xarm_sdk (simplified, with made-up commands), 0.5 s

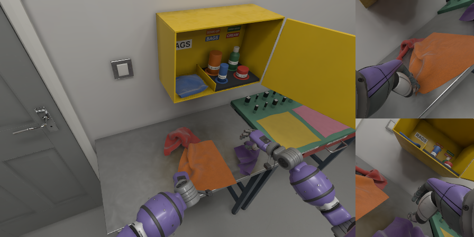R 596 -328 102, 54 4 -84, 84 8 54, 30, tips 15 24 124, 21 69 125, 4 69 125, -13 70 122. L 529 25 15, 0 -2 -100, -98 21 -1, 0, tips 15 -46 122, 21 -50 125, 6 -47 124, -13 -47 122. Base. Camera 198 211 824, 65 -29 -70, -39 -92 2
right.set_servo_cartesian([596.3, -327.6, 102.2, 147.2, 0.2, 95.0])
right.set_gripper_position(267)
right.move_thumb(14.6, 24.1, 124.1)
right.move_index(21.1, 69.1, 125.3)
right.move_middle(3.8, 69.4, 125.1)
right.move_ring(-12.6, 69.8, 121.9)
left.set_servo_cartesian([529.4, 24.9, 15.1, -179.7, -1.4, -102.2])
left.set_gripper_position(0)
left.move_thumb(14.5, -46.4, 122.2)
left.move_index(21.5, -49.9, 125.5)
left.move_middle(5.6, -46.6, 123.9)
left.move_ring(-12.9, -46.7, 121.9)
base.move(0.0, 0.0, 0.0)

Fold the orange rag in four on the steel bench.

right.set_servo_cartesian([596.4, -327.8, 101.6, 147.3, 0.2, 95.0])
right.set_gripper_position(266)
right.move_thumb(14.8, 24.5, 124.0)
right.move_index(21.0, 68.7, 125.2)
right.move_middle(3.8, 68.9, 125.1)
right.move_ring(-12.6, 69.4, 121.8)
left.set_servo_cartesian([517.4, 30.5, 14.1, -179.9, -1.3, -102.2])
left.move_thumb(20.3, -79.3, 101.7)
left.move_index(18.5, -25.5, 112.4)
left.move_middle(4.7, -37.6, 118.8)
left.move_ring(-12.9, -46.7, 122.0)
base.move(0.2, -0.1, 0.0)
